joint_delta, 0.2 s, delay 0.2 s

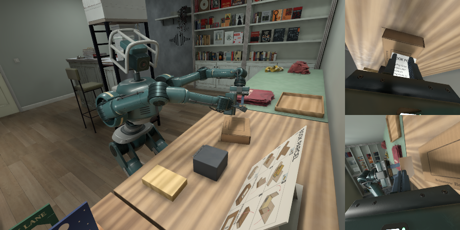R joints 112 -14 -127 58 -145 -28 -10, 508 287 171, 5 93 -36, 9 -36 -93, 0. L joints 113 72 -107 85 -58 80 -60, 484 377 124, 16 -47 -87, 95 32 0, 31. Torso joints 263. Base. Camera 812 -616 546, -60 68 -42, 77 63 -8

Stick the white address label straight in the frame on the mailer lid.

R416525528469497453423500 L500501500500500500500500 B500500500
